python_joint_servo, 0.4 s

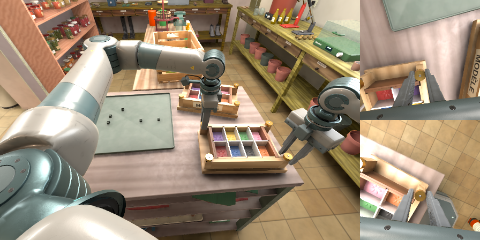R joints 89 28 -89 103 -91 90 -70, 586 -93 929, 0 0 -100, -57 -82 0, 34. L joints 91 45 -93 112 -90 88 -169, 560 224 930, 0 0 -100, 83 56 0, 26. Torso joints 682. Base. Head 34 45. Camera 123 47 1410, 58 40 -71, 56 -83 0
right.servo_j([1.546, 0.486, -1.556, 1.802, -1.595, 1.577, -1.225])
right.gripper.move(0.034)
left.servo_j([1.596, 0.789, -1.624, 1.960, -1.569, 1.531, -2.952])
left.gripper.move(0.026)
torso.move(0.682)
base.move(0.000, 0.000, 0.000)
head.move(0.599, 0.780)

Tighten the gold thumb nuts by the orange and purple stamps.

right.servo_j([1.546, 0.486, -1.556, 1.799, -1.594, 1.579, -1.271])
right.gripper.move(0.032)
left.servo_j([1.595, 0.789, -1.624, 1.960, -1.571, 1.529, -2.950])
left.gripper.move(0.022)
